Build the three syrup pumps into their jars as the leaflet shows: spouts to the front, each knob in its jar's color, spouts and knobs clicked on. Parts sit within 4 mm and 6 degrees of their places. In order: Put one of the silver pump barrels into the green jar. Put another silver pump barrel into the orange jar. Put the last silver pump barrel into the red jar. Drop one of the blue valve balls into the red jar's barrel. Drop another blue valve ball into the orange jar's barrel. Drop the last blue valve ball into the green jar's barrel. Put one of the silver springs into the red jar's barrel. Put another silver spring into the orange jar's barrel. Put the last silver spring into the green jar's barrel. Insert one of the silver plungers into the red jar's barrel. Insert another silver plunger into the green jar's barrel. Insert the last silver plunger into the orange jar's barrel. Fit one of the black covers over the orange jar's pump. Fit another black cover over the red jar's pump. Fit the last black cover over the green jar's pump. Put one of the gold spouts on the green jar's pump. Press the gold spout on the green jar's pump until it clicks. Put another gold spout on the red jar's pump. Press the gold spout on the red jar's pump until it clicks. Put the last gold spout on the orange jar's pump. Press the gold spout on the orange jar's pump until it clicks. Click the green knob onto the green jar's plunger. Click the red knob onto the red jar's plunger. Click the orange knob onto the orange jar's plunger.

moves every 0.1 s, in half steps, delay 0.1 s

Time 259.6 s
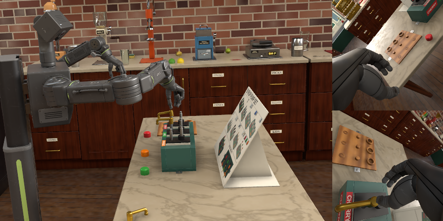C514 R502619718500600500560500580027t513520605i520559605m505559606r492534556l482533550e461581629 L431603815501600500404500526033t512483605i520438605m505438605r492466555l482467550e344591838

R500510500
R501514499
R504514499
R503516497
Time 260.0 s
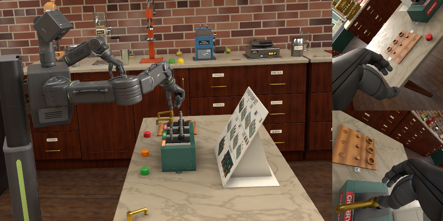C514 R503621718500600500560500580026t512520605i520559605m505559606r492534556l482533550e461582629 L431603815501600500404500526033t512483605i520438605m505438605r492466555l482467550e344591838

R501518499
R501520499
Rt500499500
hold
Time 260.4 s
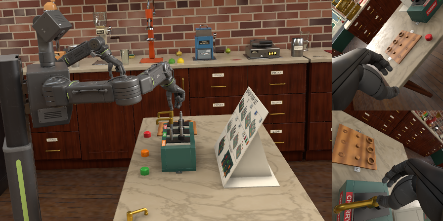C514 R503621718500600500560500580026t513520605i520559605m505559606r492534556l482533550e462582630 L431603815501600500404501526033t512483605i520438605m505438605r492466555l482467550e344591838

hold
hold
R501506496
R501496496
R501486496t500501500
